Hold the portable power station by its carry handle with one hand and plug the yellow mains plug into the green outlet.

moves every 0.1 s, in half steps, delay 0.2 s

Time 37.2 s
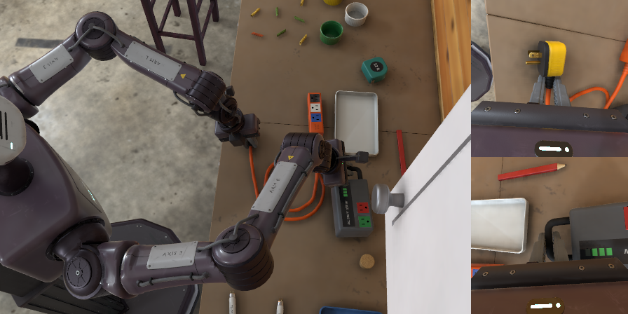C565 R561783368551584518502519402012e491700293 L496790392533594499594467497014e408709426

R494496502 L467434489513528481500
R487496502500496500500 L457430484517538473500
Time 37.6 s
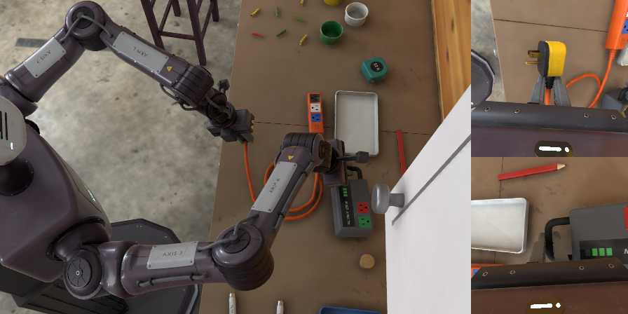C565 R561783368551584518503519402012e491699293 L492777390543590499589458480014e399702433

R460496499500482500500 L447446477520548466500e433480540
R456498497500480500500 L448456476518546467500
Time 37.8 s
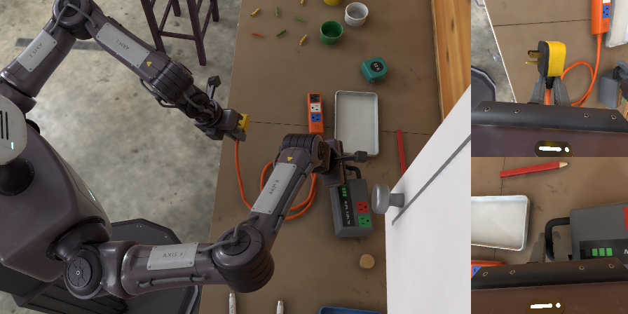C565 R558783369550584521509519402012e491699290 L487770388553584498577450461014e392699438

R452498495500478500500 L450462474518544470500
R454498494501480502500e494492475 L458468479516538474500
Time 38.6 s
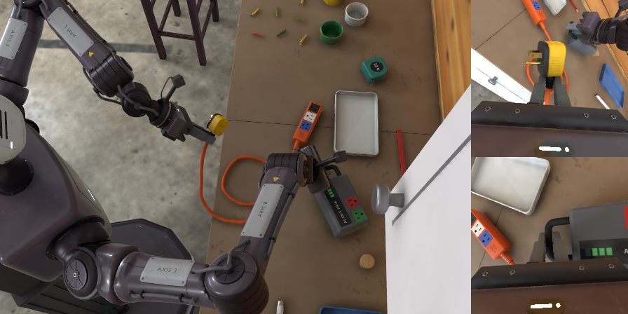C565 R545783368542584535537519409012e489696279 L472757380575564482529444422014e371699449

R496494498
R489478491
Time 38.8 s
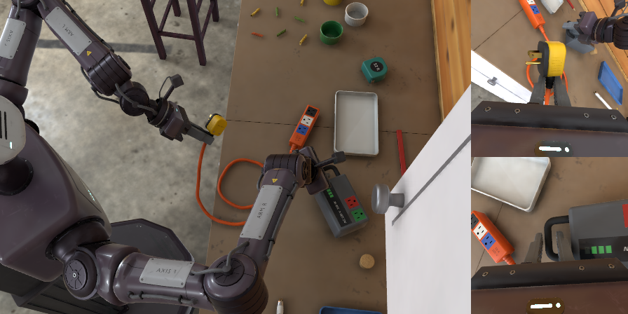C565 R544783368542584534536519409025e488696279 L471757380575563482528444422014e371699449

R477458485500500500500
R459438487502492503500
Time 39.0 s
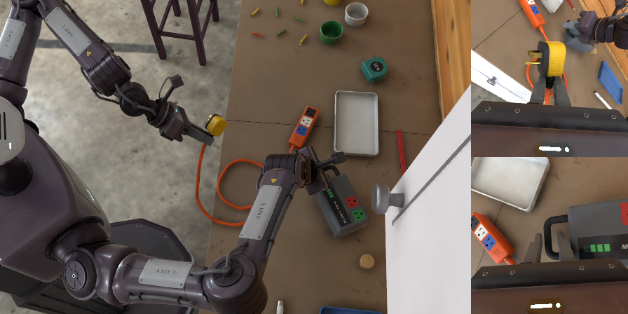C565 R544782367542584534536519409025e488695278 L471757380575564482528444422014e371699449

R445424495503482508538
R429416514506468515500
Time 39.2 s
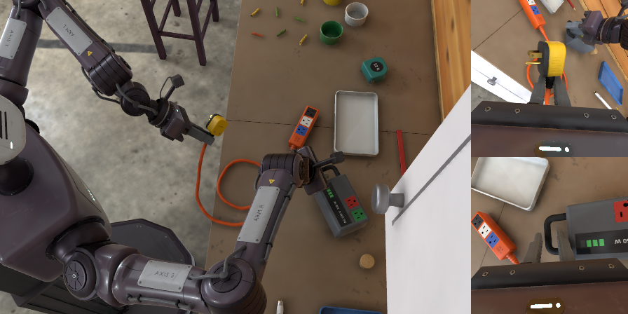C565 R541777366541584535536520409025e486693273 L472757380575564482528444422014e371699449

R414414534507452524500
R407418542510442527500e493490497
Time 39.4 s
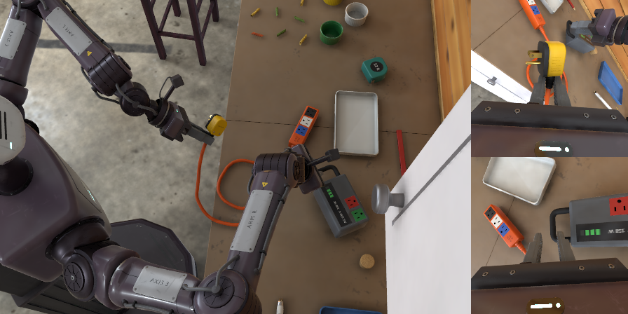C565 R534768366535585540543523413025e484691269 L471757380575564482528444422014e371699449

R407420542511440529500e499492508
R409430538512438531500
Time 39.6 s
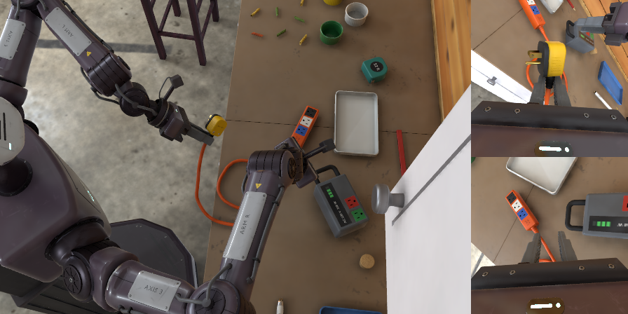C565 R525759370518586548557530424043e482690267 L471757380575564482528444422014e371699449

R411440534512436531500
R417452528512436531500
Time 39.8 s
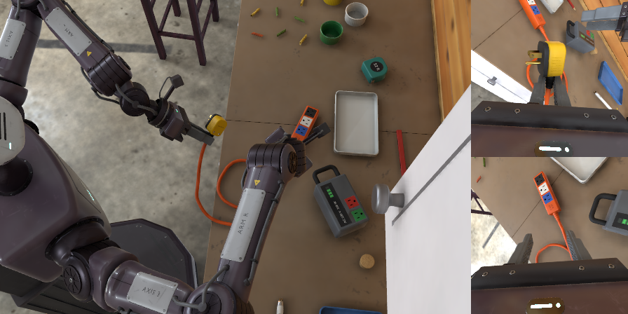C565 R515750374497585553569540440063e482689269 L471757380575564482528444422014e371699449

R423462523511438529500
R432476519511440529500
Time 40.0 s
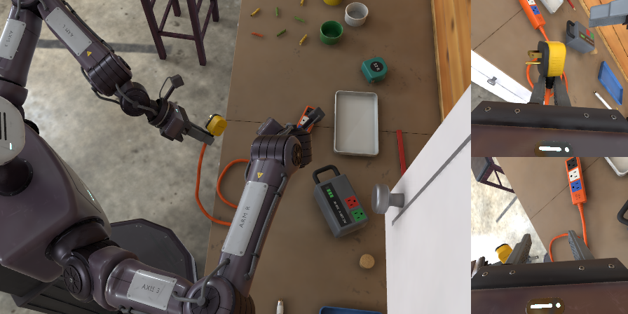C565 R506744377475581553576551459063e483687273 L471757380575564482528444422014e371699449

R440486516510444527500
R451494510509452523500
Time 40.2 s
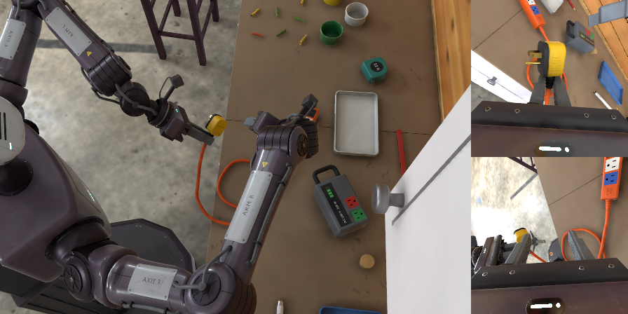C565 R498741380455575548577560479063e484686279 L471757380575564482528444422014e371699449

R462500505508460519500
R471502501506470515500
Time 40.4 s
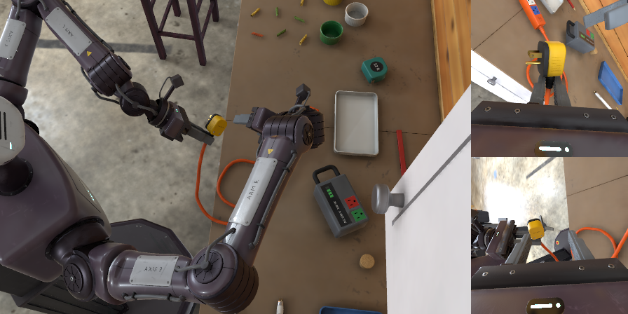C565 R492740381438568539573568497063e484685286 L471757380575564482528444422014e371699449

R480502500504480512500
R490500500502490506500
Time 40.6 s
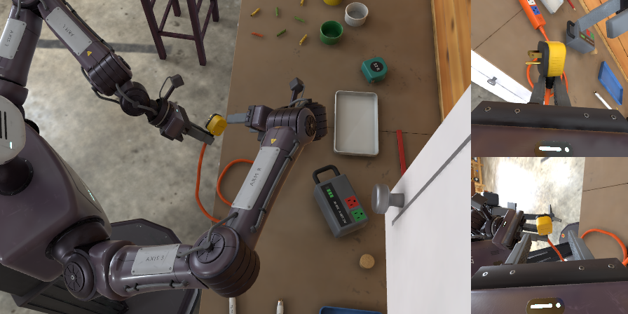C565 R489740382429563532568573509063e485685291 L471757380575564482528444422014e371699449

hold
hold
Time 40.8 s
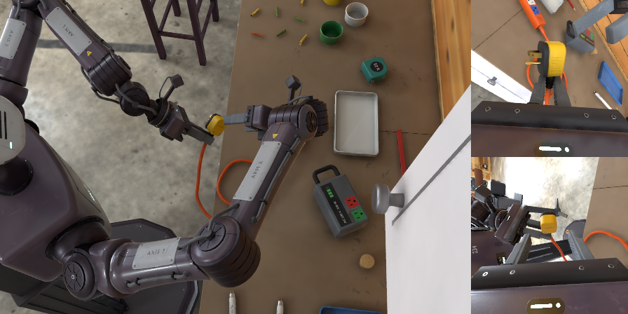C565 R487741382425559528564575514063e485686293 L471757380575564482528444422014e371699449

hold
hold
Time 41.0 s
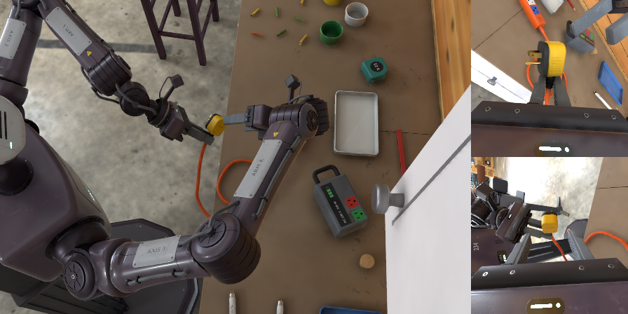C565 R487741382424559528564575514063e485686293 L471757380575564482528444422014e371699449

hold
L499498498
L498498497
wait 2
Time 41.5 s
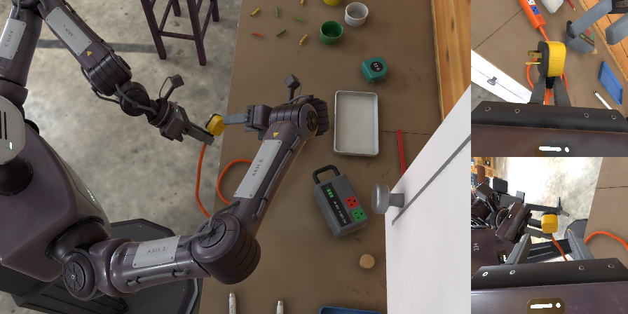C565 R487741382424559528564575514063e485686293 L472757380575564482528444422014e371699448

hold
R485508503501500502500
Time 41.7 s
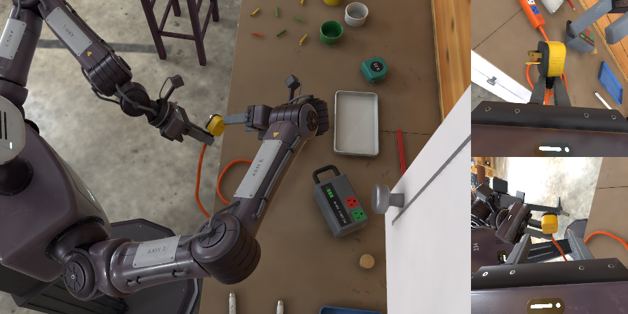C565 R487741382424559528564575514063e485686293 L471757380575564482528444422014e371699448

R473518507501500504500
R464526511499502506500
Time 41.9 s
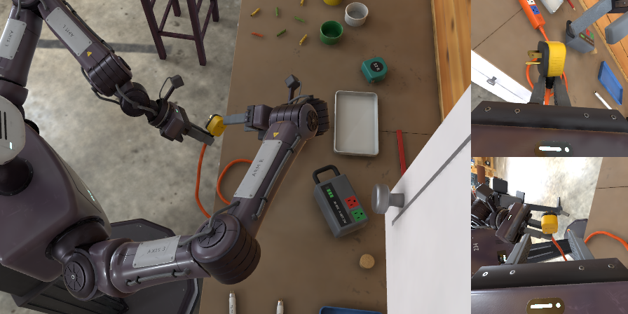C565 R486741382424559528564576514063e485686293 L471757380575564482528444422014e371699448

R459530515500502507500
R456530514501502504500
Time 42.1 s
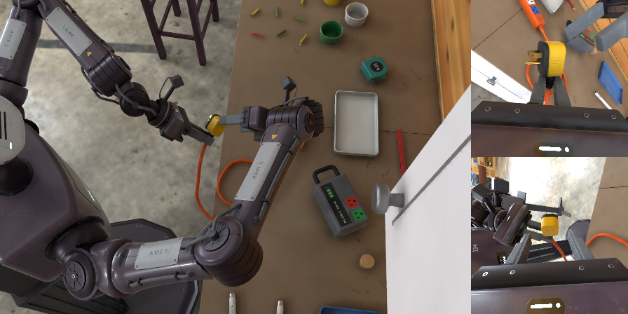C565 R483744383423557528562577513063e487689292 L471757380575564482528444422014e371699448

R460526513501502502500
R468518510
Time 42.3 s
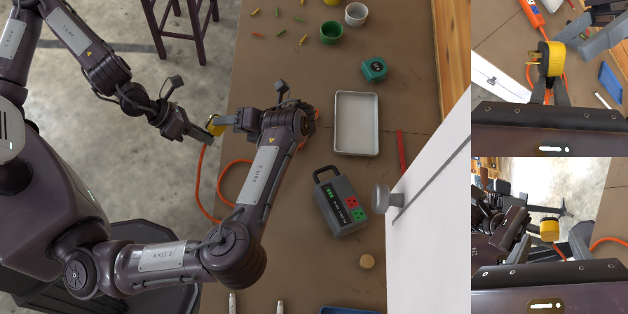C565 R478748385422556528561578513063e488693291 L471757380575564482528444422014e371699448

R476514507
R485506503
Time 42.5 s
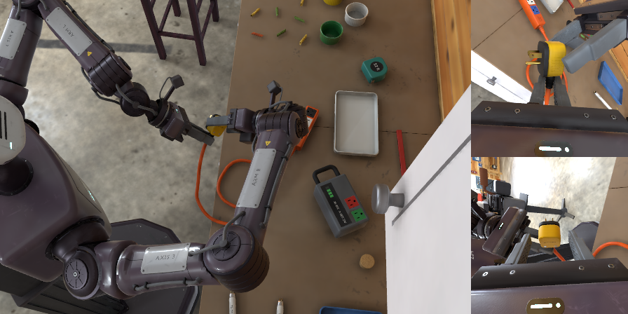C565 R475750386422555529560579513063e489695291 L471757380575564482528444422014e371699448

hold
hold
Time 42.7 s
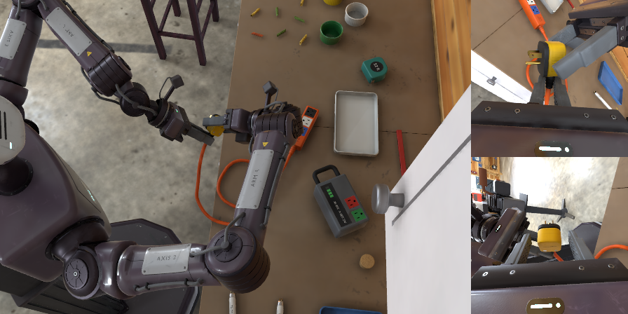C565 R473751387422555529561579513063e489695291 L471757380575564482528444422014e371699448

R497498500500500500460
R497498500500500500460
R496498498500500500460
hold
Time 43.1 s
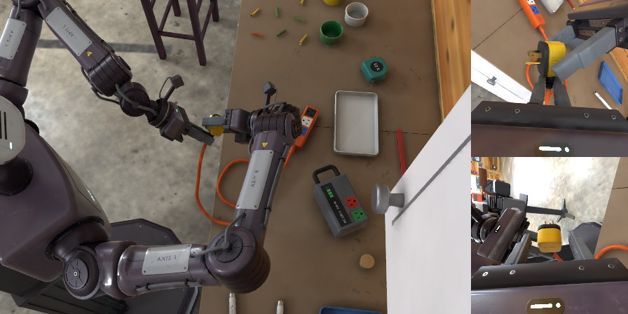C565 R473751387422555529560579513063e489695291 L471757380575564482528444422014e371699448

R497498500500500500460
R497498500500500500461
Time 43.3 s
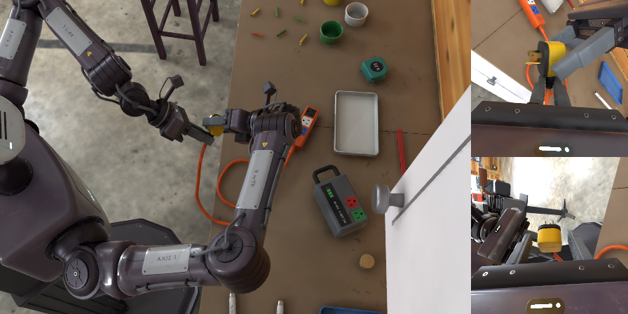C565 R473751387422555529560579513046e489696290 L471757380575564482528444422014e371699448

hold
hold
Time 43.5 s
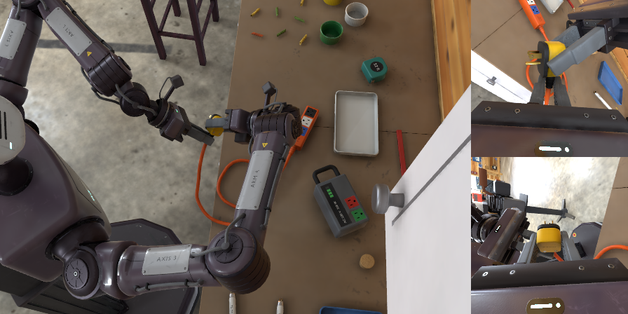C565 R473751387422555529560579513036e490696291 L471757380575564482528444422014e372699448

hold
hold
L497500500502500499528
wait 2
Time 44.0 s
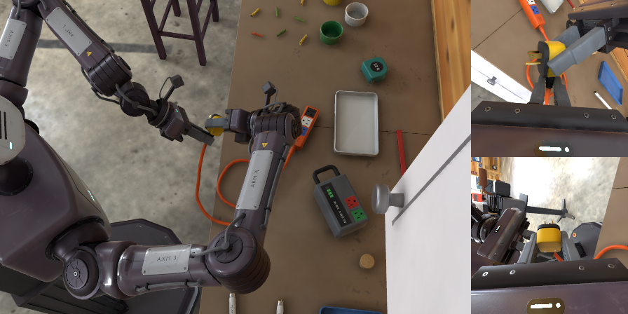C565 R473751387422555529561578514036e489695290 L471757380575564482528445422014e372699448

hold
L497498500
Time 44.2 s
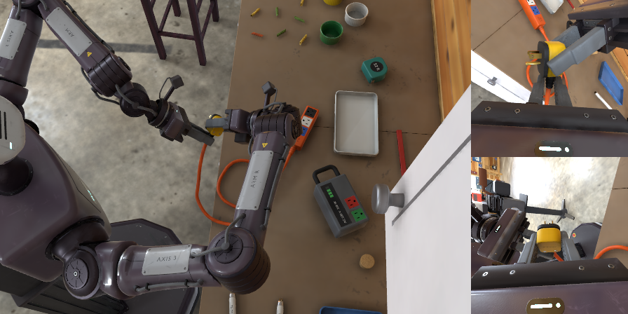C565 R473751387422555529560578514036e489696290 L471757380575564482528445422030e372699448

hold
L493494500
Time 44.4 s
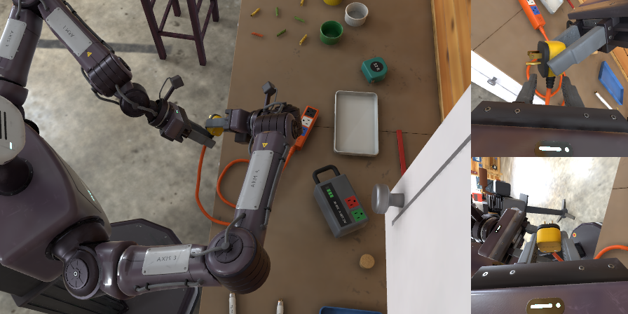C565 R473751387422555529560579513036e490696291 L471757380575564482528445422042e372699448

L485488503
L478482503
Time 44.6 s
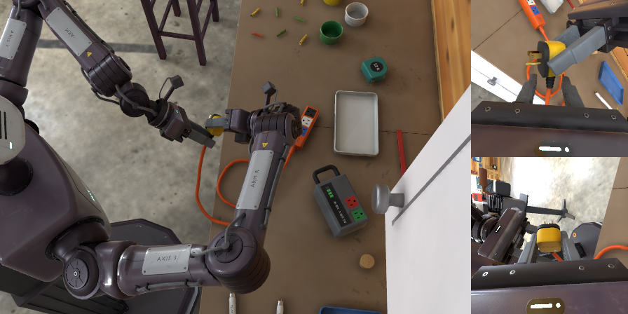C565 R473751387422555529560579513036e490696291 L471757380575563482528445422042e371699448

L473478504
R502498499497508500500 L473476504
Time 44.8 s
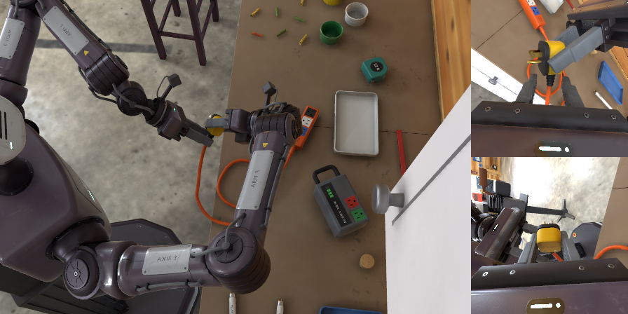C565 R473751387422555529560579513036e489696290 L469755380575564482528445422042e369698449

R508496497494520499500 L475478506
R514496495491534501500e499508457 L475478503
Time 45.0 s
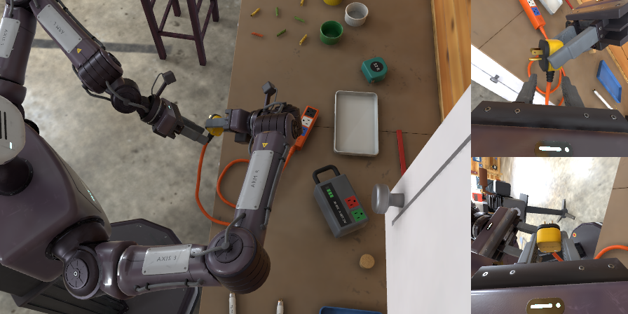C565 R474751387423555530561579512036e490696290 L466752381575563482528445422042e366697449

R520494493488546501500e493500441 L478476501
R524490493487556499500e486496432 L480478500
